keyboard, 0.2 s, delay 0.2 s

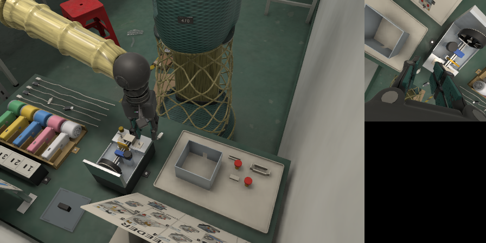R -133 647 467, 0 100 0, -99 0 11, 34. Base. Camera 815, -3 79 61, 100 4 0

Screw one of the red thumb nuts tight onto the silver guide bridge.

> d53 f10 s9 q14
